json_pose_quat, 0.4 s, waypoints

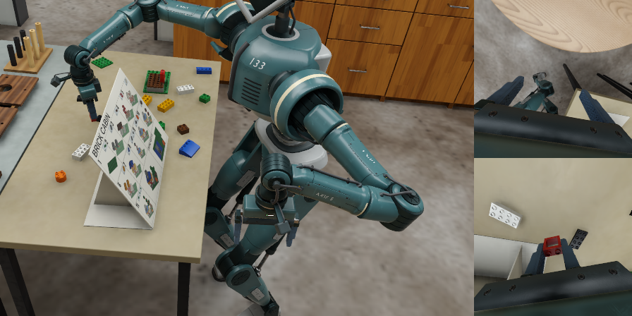R 493 -339 850, -11 1 -99, 1 -100 -1, 31. L 249 419 958, -1 0 -100, 92 -40 -1, 110. Base. Camera 673 1015 1802, -37 -67 -64, -91 41 10
{"right": {"position": [0.493, -0.339, 0.850], "rotation": [0.003, -0.998, -0.007, 0.057], "gripper": 0.031}, "left": {"position": [0.249, 0.419, 0.958], "rotation": [0.004, -0.836, -0.548, 0.002], "gripper": 0.110}, "base": [0.000, 0.000, 0.000]}

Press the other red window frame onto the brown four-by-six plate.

{"right": {"position": [0.482, -0.350, 1.009], "rotation": [0.003, -0.998, 0.033, 0.058], "gripper": 0.021}}
